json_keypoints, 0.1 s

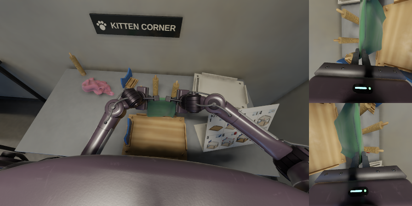R 514 -74 285, 55 26 -79, 82 0 57, 9. L 513 74 286, 56 -24 -79, -82 0 -57, 8. Base. Camera 124 1 878, 52 5 -85, 10 -100 0
{"right": {"points": [447.8, -105.5, 380.1, 502.6, -74.5, 277.0, 526.0, -74.4, 293.4]}, "left": {"points": [446.4, 102.5, 381.3, 501.8, 73.8, 277.8, 524.9, 73.7, 294.1]}, "base": [0.0, 0.0, 0.000]}

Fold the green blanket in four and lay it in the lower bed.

{"right": {"points": [447.7, -102.9, 380.5, 503.4, -72.3, 277.8, 525.2, -72.2, 293.1]}, "left": {"points": [446.2, 105.3, 381.3, 502.8, 76.3, 278.7, 523.8, 76.4, 293.5]}, "base": [0.0, 0.8, 0.000]}
